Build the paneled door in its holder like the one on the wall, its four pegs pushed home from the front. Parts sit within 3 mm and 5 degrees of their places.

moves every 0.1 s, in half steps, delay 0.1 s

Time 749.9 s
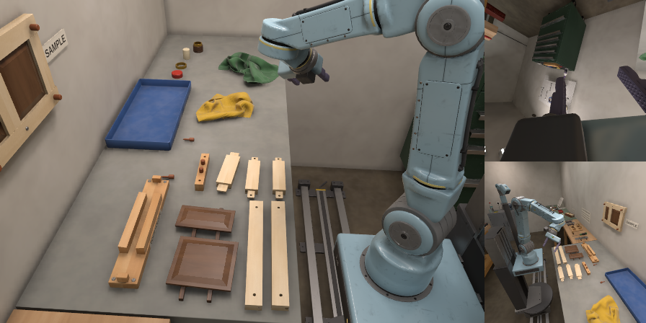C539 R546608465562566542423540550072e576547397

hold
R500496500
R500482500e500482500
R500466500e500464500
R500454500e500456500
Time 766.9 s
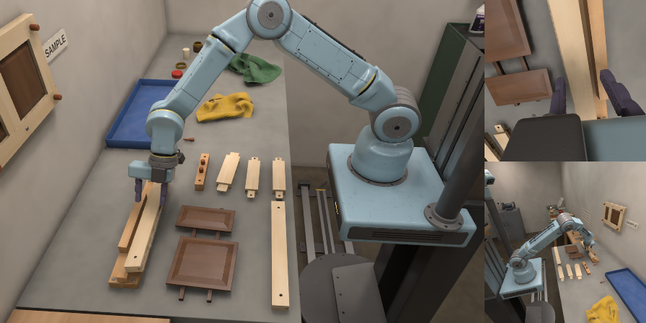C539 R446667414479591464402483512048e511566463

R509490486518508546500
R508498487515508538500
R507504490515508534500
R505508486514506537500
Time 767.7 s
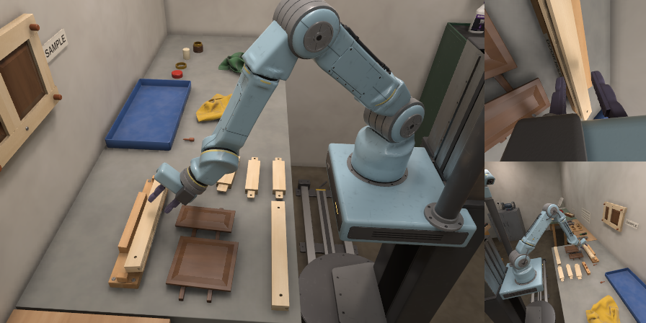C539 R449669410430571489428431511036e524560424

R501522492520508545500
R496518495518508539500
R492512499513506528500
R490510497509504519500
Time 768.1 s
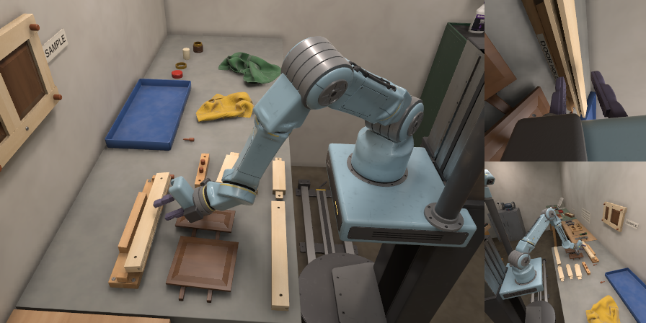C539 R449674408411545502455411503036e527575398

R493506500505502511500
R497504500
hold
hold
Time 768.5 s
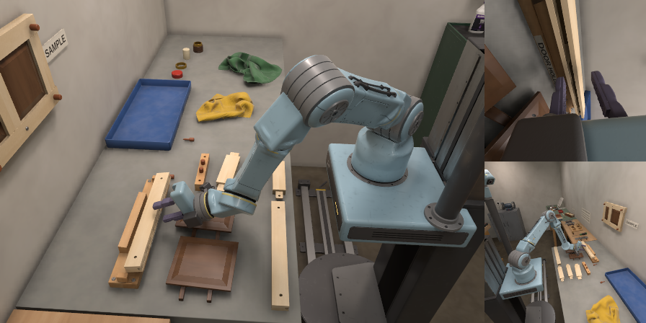C539 R448674408409540504460409502036e527578396

R493506500
R488508501
R486510501
R487510499
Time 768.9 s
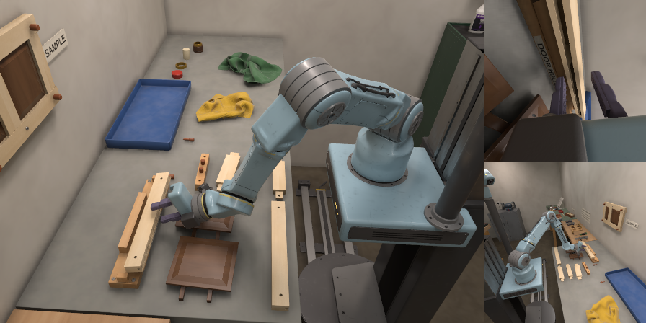C539 R446676408409540504460409502036e526580396

R484508499
R484506502
R488500501
R496494501
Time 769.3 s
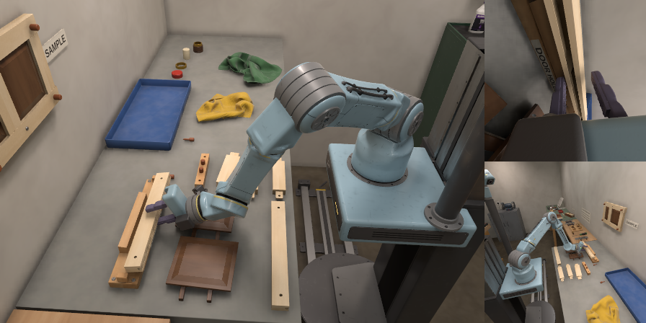C539 R443677409409541504459409502036e524582396

hold
R500498500
R500500500499502498464
hold
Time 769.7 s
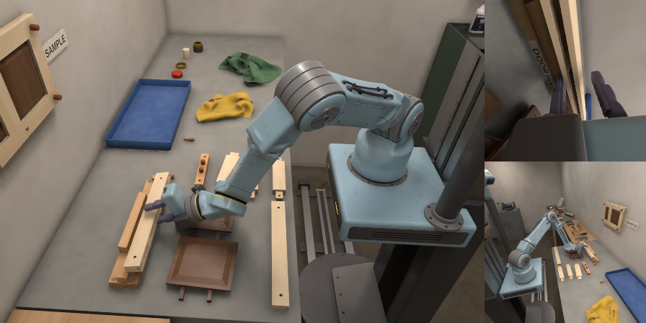C539 R443676409409541505459409502036e525581396

R500500500500500500500
hold
hold
hold
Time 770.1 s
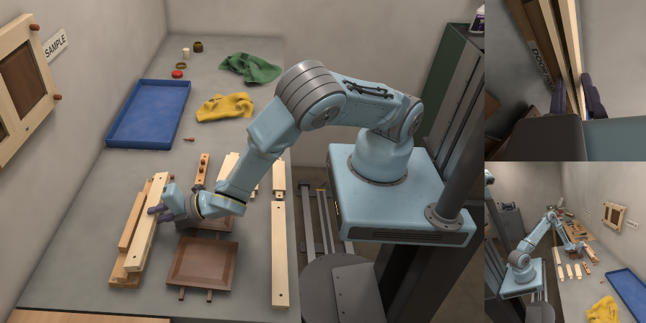C539 R443676409409540505460409502022e525581396

hold
hold
hold
R503492500499500488500
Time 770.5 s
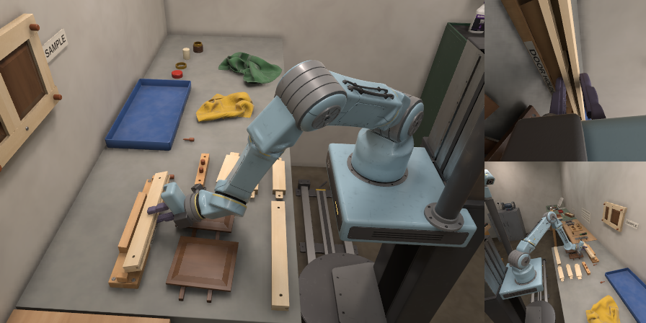C539 R443675409408539505461408502020e525581396

R506478501499500478500
R524462500499500468500
R536446499499500464500
R540442501499500461500e542412548
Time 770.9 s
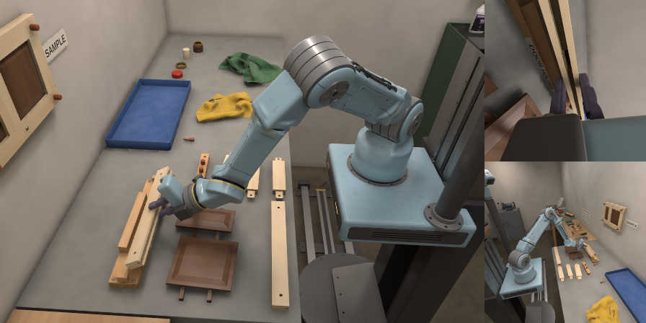C539 R447668408419558504442418503019e530567403

R537446500498500460500
R523460501497500458500
R502478499498500457500
R478494501498500457500
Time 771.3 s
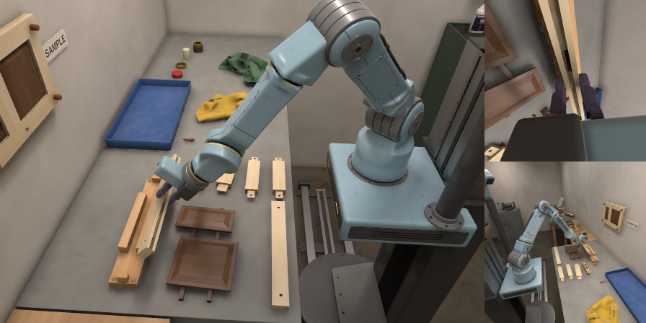C539 R451659408440580503420440504019e536557409

R457510502497500455500
R442524505498502457500e426552524
R442528505499502464500e426558527
R455522506499502471500
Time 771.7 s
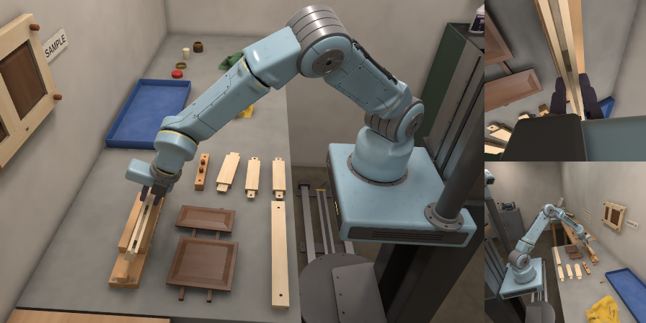C539 R442663409465594502406465504019e527563412

R477520502498500480500
R493520500498500487500
R502512499500500493500
hold
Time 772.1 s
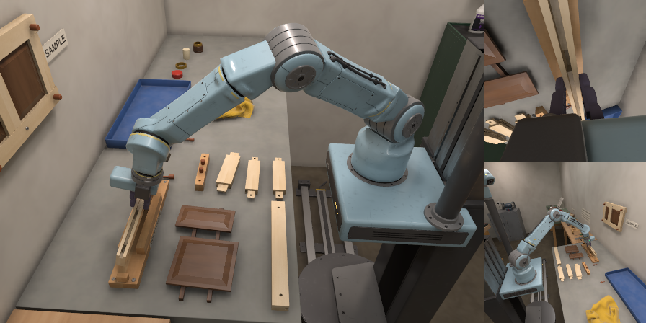C539 R437667409479598501402479505019e517573415

hold
hold
R500508500497500500500
R500516500496502498500
R500518500
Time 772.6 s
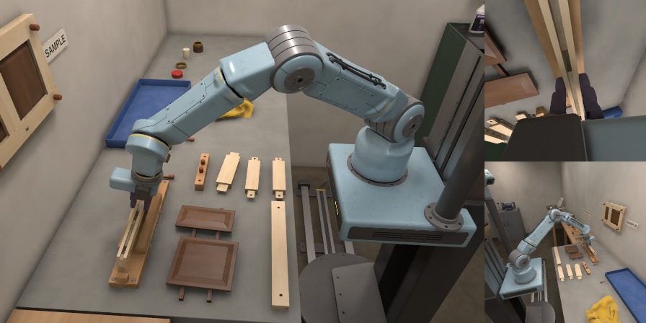C539 R437668409480598500402480505019e516574416

R502514499
R504508499
R504504499500500497500
R502500499499500488500
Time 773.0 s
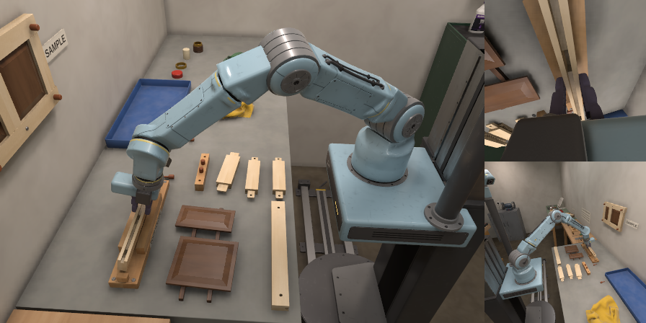C539 R438671409480598500402480506019e515575415

R497498500499500478500
R496500501498500474500
R496502501498500474500
R496506501498500484500
